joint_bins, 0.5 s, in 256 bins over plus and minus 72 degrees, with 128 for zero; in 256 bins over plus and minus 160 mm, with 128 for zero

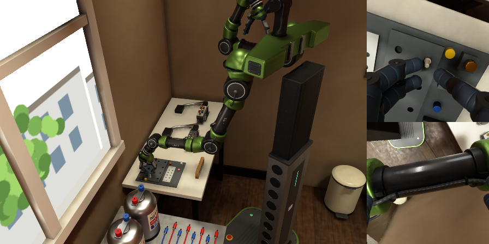R joints -5 79 126 -4 115 2, 275 -196 1626, 0 0 -100, 100 0 0, 126, tips 0 -75 146, 12 74 147, -12 74 147. L joints 27 13 74 -15 -53 -160, 524 471 909, -9 -1 -100, 74 67 -7, 12, tips 0 15 145, 12 -14 146, -12 -14 146. Torso joints 815. Base. Camera -663 1274 2261, 60 -56 -58, -71 -70 -5

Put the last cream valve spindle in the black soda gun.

128 128 128 128 128 128 255 128 128 128 128 128 128 128 128 128 128 129 123 127 132 129 25 128 128 128 128 128 128 128 128 128 128 128 128 128
